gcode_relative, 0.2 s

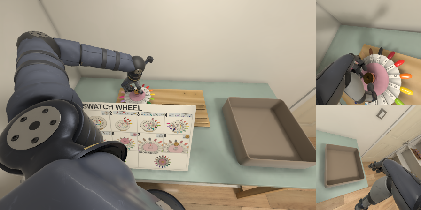R 476 -182 417, 0 0 -100, 100 0 0, 96, tips 15 -12 123, 21 106 124, 4 106 125, -13 107 122, -28 104 102. L 423 504 79, 2 -25 -97, 9 -96 25, 21, tips 17 -21 106, 17 -72 107, 6 -44 74, -10 -40 66, -22 -39 59. Base. Head 43 51. Camera 106 51 646, 46 42 -78, 68 -74 0

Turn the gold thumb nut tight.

T1 G91 G1 X-0.4 Y-0.5 Z0.4
T2 G91 G1 X-2.8 Y1.1 Z-0.1 A0.0 B0.0 C0.3 S21.2
